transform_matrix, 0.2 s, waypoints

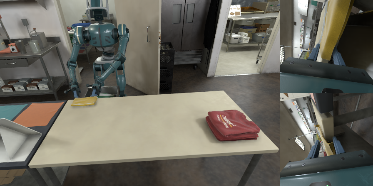R 593 -191 801, 92 34 -21, -20 -8 -98, 43. L 589 -46 800, 98 -6 -19, -19 -5 -98, 42. Base. Camera 1708 356 1524, -85 0 -53, 2 100 -5
right matrix: 0.351 -0.197 0.915 0.593 -0.936 -0.080 0.342 -0.191 0.006 -0.977 -0.213 0.801; gripper: 0.043
left matrix: -0.053 -0.191 0.980 0.589 -0.996 -0.055 -0.065 -0.046 0.066 -0.980 -0.187 0.800; gripper: 0.042
base: 0.000 0.000 0.000

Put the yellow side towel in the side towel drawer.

right matrix: 0.351 -0.196 0.916 0.593 -0.936 -0.089 0.340 -0.191 0.015 -0.976 -0.215 0.803; gripper: 0.025
left matrix: -0.053 -0.191 0.980 0.590 -0.996 -0.055 -0.065 -0.046 0.066 -0.980 -0.187 0.803; gripper: 0.025
